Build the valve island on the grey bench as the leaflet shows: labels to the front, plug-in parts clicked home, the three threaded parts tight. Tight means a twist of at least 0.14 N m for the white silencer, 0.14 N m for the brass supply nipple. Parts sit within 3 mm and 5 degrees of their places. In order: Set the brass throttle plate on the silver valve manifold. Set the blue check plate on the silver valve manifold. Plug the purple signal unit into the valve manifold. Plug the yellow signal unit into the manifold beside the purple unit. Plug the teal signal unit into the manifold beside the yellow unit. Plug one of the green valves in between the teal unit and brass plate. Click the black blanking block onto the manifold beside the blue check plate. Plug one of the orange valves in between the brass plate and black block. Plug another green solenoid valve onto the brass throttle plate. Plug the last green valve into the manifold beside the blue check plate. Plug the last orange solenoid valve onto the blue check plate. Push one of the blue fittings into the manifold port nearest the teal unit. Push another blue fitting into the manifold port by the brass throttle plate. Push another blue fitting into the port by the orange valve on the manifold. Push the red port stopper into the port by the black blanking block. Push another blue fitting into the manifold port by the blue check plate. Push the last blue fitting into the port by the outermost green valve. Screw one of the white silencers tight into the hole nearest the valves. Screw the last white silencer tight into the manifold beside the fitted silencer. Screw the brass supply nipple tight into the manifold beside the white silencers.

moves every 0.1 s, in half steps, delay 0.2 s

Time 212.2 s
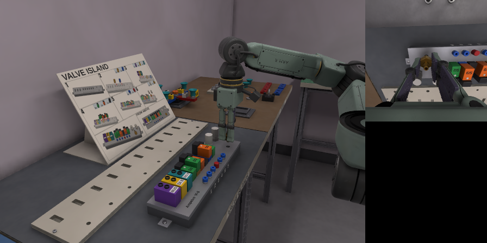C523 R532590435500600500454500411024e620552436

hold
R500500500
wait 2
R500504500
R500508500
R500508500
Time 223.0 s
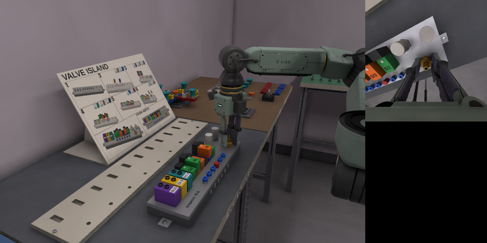C523 R532594435500600500589500545024e623541431

R501498497500608500500e496494497
R499498498500606500500e497498499
R499498498500606500500e500500500
R500498500500606500500e496502502
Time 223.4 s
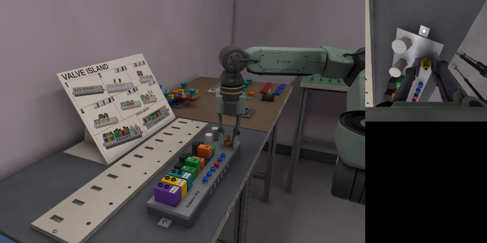C523 R532594435500600500594500466024e623541431

R500498500500600500500
R500498500500564500500e499484494
hold
hold
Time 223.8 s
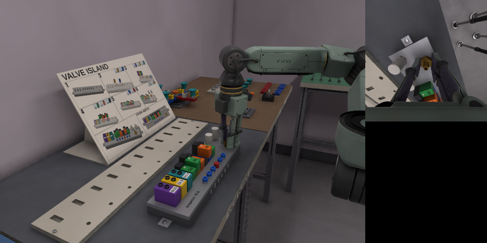C523 R533594435500600500553500415024e623539430

R500498500500500500500
R500498500500500500512
hold
hold
hold
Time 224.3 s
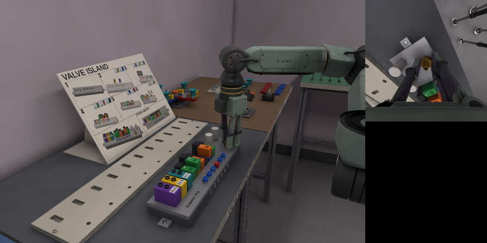C523 R532594435500600500552500415027e623539430

R500500500500492500500
R500502500500458500500
R500502500500420500500
R499500498500404500500
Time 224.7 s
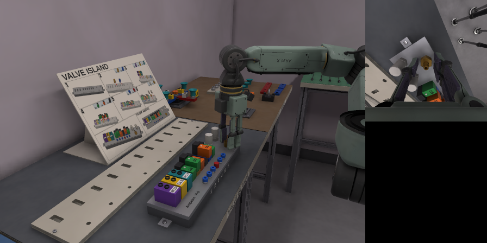C523 R533594435500600500558500418037e623541431

R499500498500400500500
R500502500502398499500
R500500500502400499500e497514506
R500500500499402498500
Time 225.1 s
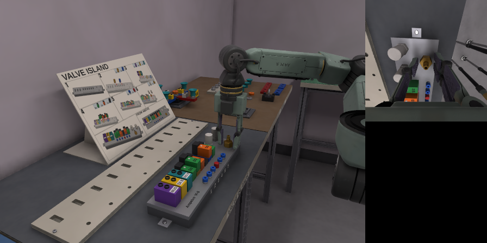C523 R532594435500600500595500468037e622548434

R500500500499402498500e499494498
R500500500500400500500
R502498499500400500500e503494496
R500500500500402500500e502498499
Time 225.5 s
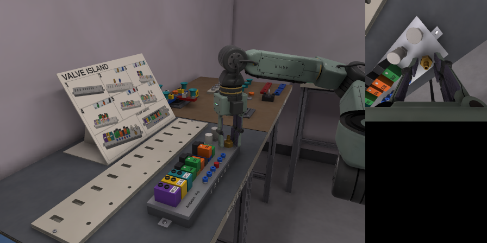C523 R532594435500600500591500542037e621550435

R501500502500400500500e502498499
R500502500500400500500e500502500
R500500500500402500500e499496498
R500500500500400500500e502498499
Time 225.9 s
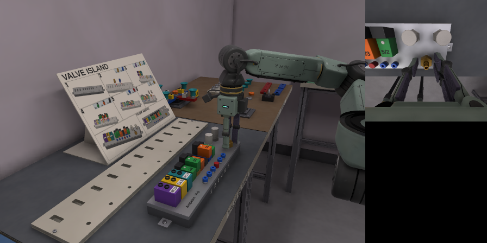C523 R533594435500600500527500596037e621550435

R500500500500398500500e497508504
R500500500500402500500e498502501
R498500501500398500500e497496499
R500500500500400500500e501492497
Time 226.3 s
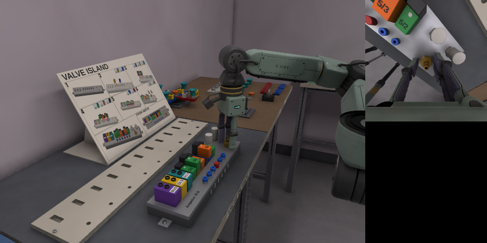C523 R533594435500600500454500589037e621551435

R500500500500402500500
R500500500500400500500e500500500
R500500500500406500500e499496498
R502500499502442499500
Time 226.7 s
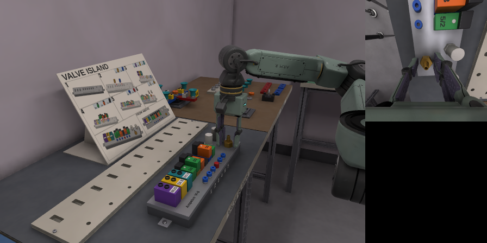C523 R532594435500600500405500532037e621551435

R500500500500480500500
hold
R500500500500500500478
hold
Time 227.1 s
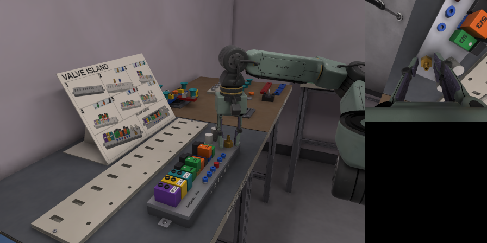C523 R532594435500600500400500497037e621551435

hold
hold
hold
hold
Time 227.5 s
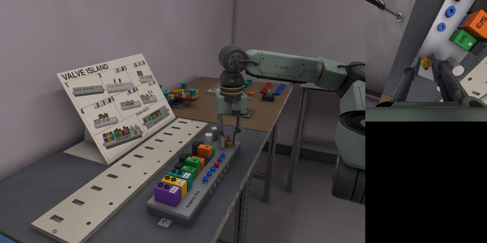C523 R532594435500600500400500497025e621551435

hold
hold
R500500500500508500500
R500500500500542500500
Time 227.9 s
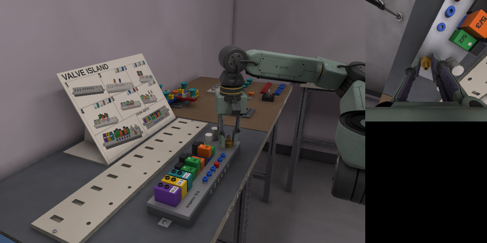C523 R532594435500600500400500497025e621551435

R500500500500580500500
R500500500500598500500
R500500500500602500500
R500500500500600500500e504472486
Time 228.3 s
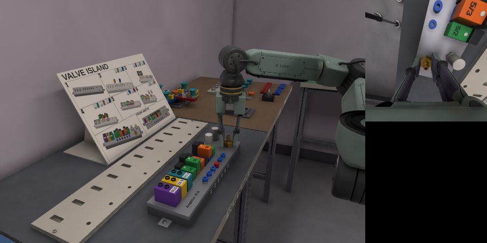C523 R532594435500600500404500528024e622548434

R500500500500600500500e502484492
R500500500500598500500e502498499
R500498500500600500500e504500500
R500498500500600500500e503502501
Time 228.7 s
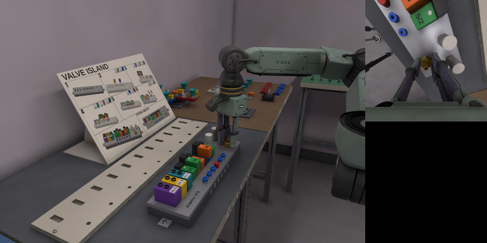C523 R532594435500600500459500591024e622541431

R502498499500602500500e502498499
R502498499500598500500e502500499
R502498499500602500500e501496497
R500498500500600500500e502500499
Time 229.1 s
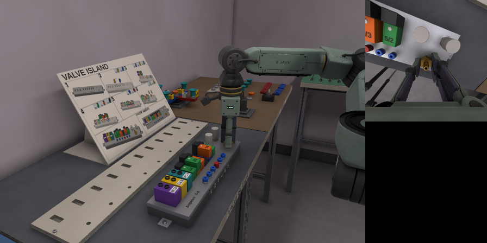C523 R532594435500600500523500597024e622541431

R500498500500598500500e502498499
R500498500500602500500e500508504
R502498499500600500500e502500499
R500498500500602500500e501504502
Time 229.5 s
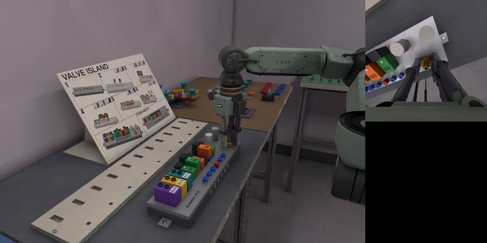C523 R532594435500600499584500554024e622541431

R500498500502600499500e499494498
R500498500500600500500e500500500
R500498500500598500500e501496497
R500498500502600499500e498500501
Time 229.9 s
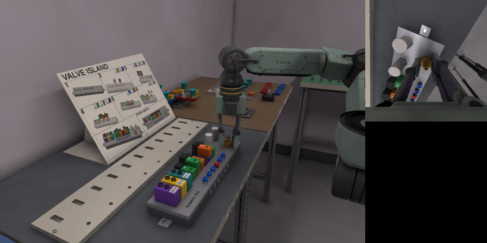C523 R532594435500600499596500472024e623542431

R500498500502594499500e499494498
R500498500500560500500
hold
hold
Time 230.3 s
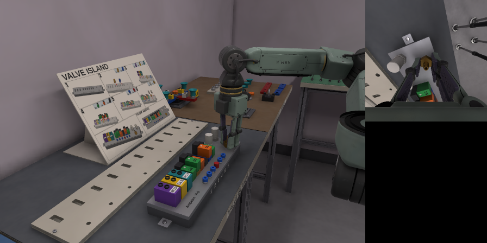C523 R532595435500600500556500417024e623541430

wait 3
R500496500
hold
hold
R500496500500500500512
hold
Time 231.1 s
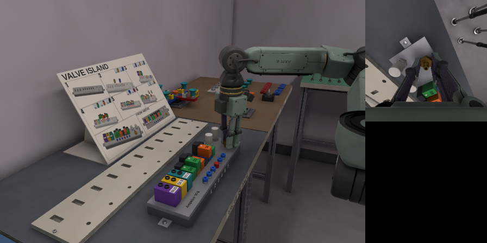C523 R532595435500600500553500415024e623540430

hold
hold
R500500500500478500500
R500502500500438500500
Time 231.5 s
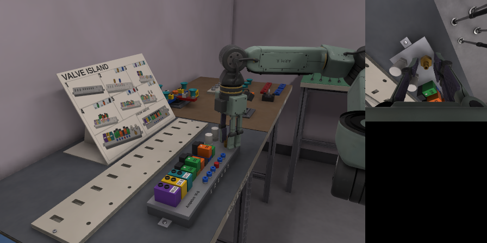C523 R532594435500600500553500415037e623540430

R500502500500408500500
R500502500500400500500e494548522
R502500499502398499500
R500500500500400500500e498514505
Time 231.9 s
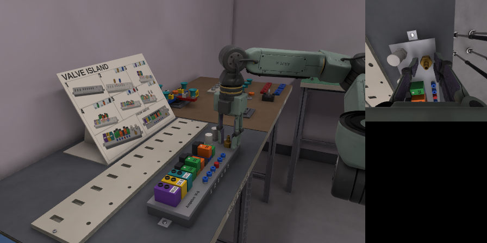C523 R532594435500600500587500450037e622545432

R500500500500400500500
R500500500500400500500e499496498
R500502500500400500500e502498499
R500500500502398499500e501492497
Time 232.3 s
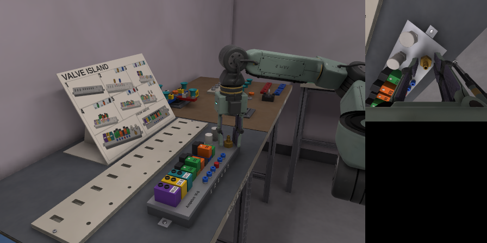C523 R533594435500600500597500524037e621551435

R500500500500400500500e498500501
R500500500500402500500e501492497
R500500500500400500500e500500500
R502500499500402500500e498504501
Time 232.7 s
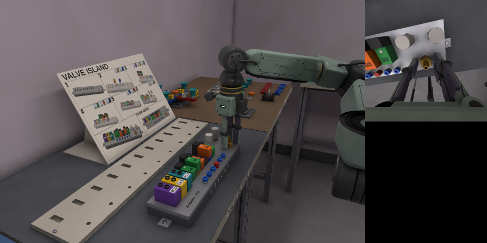C523 R532594435500600500545500589037e622550434

R500500500500398500500e498502501
R500500500500398500500e499496498
R500500500500400500500e499496498
R500500500500402500500e497508504
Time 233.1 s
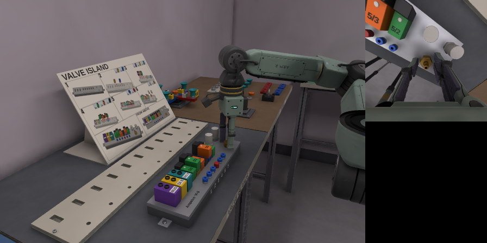C523 R533594435500600500480500598037e621550435

R500500500500400500500e498500501
R500500500500400500500e497498499
R500498500500402500500e501494497
R500500500500402500500e501506502
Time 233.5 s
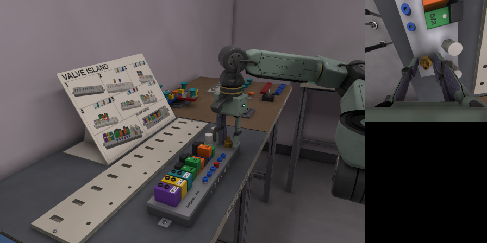C523 R533594435500600500413500549037e621550435

R500500500502420499500
R500500500500460500500
R500500500
hold
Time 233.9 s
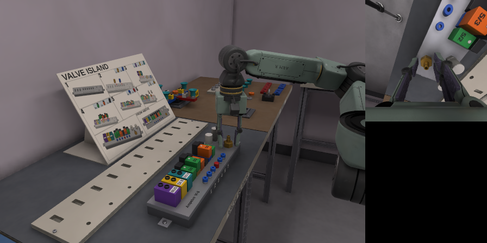C523 R532594435500600500400500498037e621552435

R500500500500502500478
hold
hold
hold
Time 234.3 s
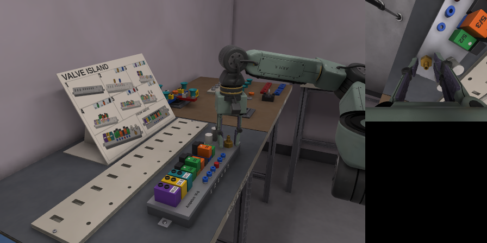C523 R532594435500600500400500498036e621552435

hold
hold
hold
hold
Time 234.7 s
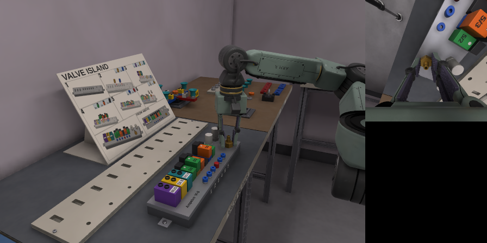C523 R532594435500600500400500498025e621552435

R500500500500522500500
R500500500500562500500
R500500500500590500500
R500500500500600500500
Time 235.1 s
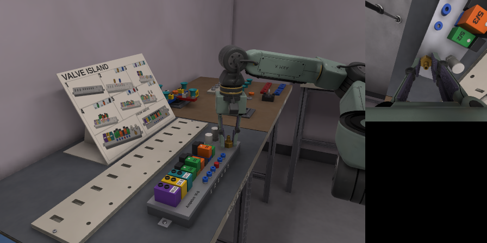C523 R532594435500600500401500510024e621552435

R500500500500600500500
R500500500500602500500e503476489
R500500500500600500500e501486493
R500500500500600500500e500498500
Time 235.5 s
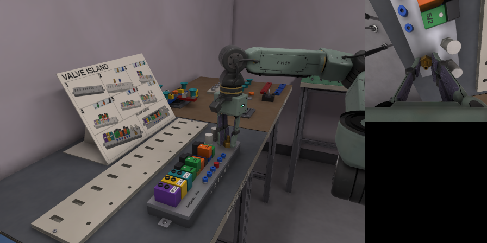C523 R532594435500600500435500576024e622543432

R500500500500600500500e497496499
R500500500500598500500e498502501
R500500500500602500500e501496497
R500500500500602500500e501502502
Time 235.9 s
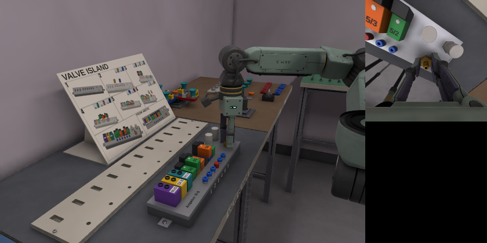C523 R532594435500600500504500600024e622541431

R500500500500600500500e502498499
R500500500500602500500e501504502
R500500500500602500500e501496497
R500500500500602500500e500500500
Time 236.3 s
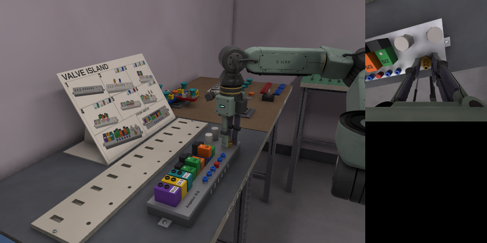C523 R532594435500600500578500562024e622542431

R500500500500600500500e501496497
R500500500500602500500e501504502
R500500500500600500500e503502501
R500498500500600500500e502508504
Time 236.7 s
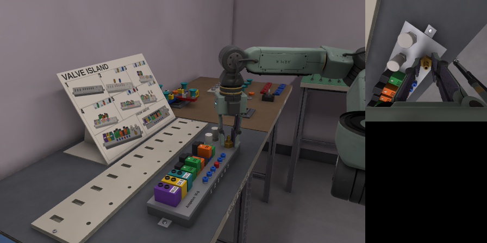C523 R532594435500600500600500500024e622541430

R500498500500600500500e503494496
R500498500500600500500e501484493
R500498500500576500500e501502502
R500498500500538500500
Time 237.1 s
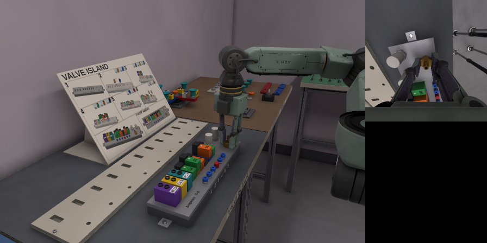C523 R532594435500600500566500425024e622540430

hold
hold
R500498500500504500512
hold
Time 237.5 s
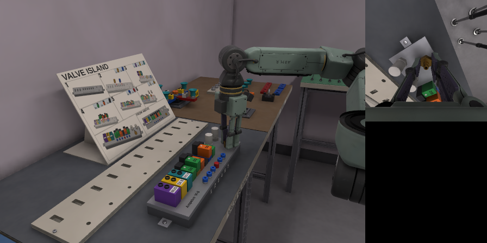C523 R532594435500600500554500416024e622541431

hold
hold
R500498500
R500484500
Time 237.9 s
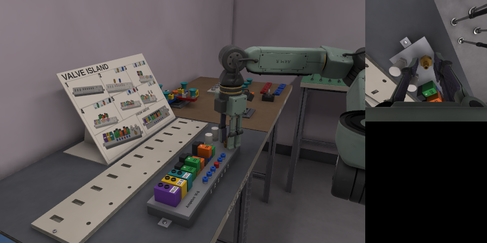C523 R532594435500600500552500415037e622541431

R502464499500500500533
R502440499e497486495
R504424498e495490498
R516426491e501496497
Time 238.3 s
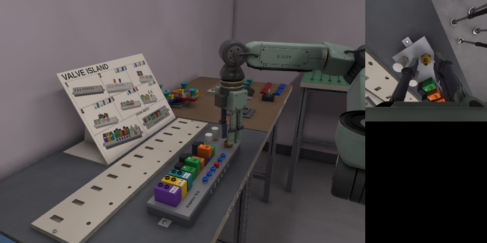C523 R533586435500600500552500415041e622539430

R529440486e514500492
R536462482e523500487
R538482482e530500484
R528494485e525504488
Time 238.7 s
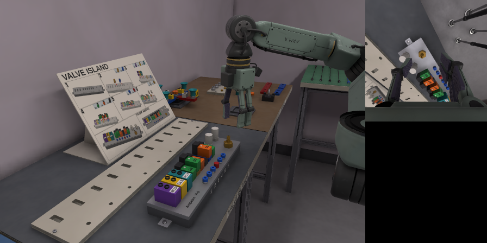C523 R538573432500600500552500415070e625538428

R518498490
R509500495
hold
hold
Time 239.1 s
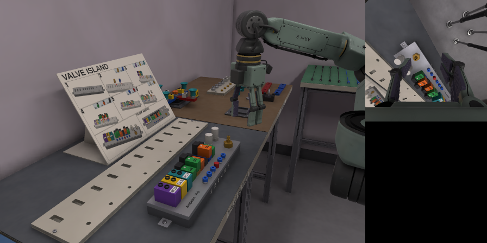C523 R543572430500600500552500415070e629539426

hold
hold
hold
R500502500
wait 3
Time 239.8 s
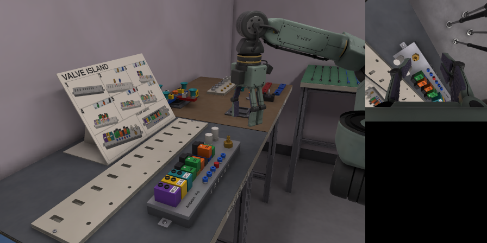C523 R543573430500600500552500415070e629539426

hold
hold
hold
hold
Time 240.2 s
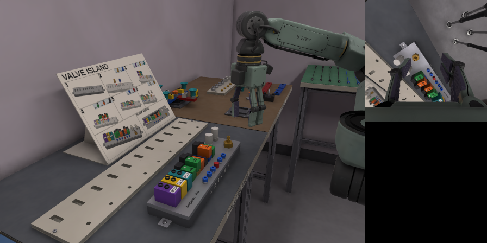C523 R543573430500600500552500415070e629539426

hold
hold
hold
hold
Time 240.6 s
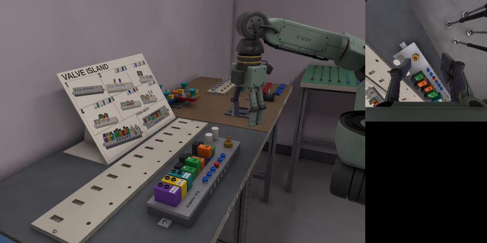C523 R543573430500600500552500415070e629539426

done
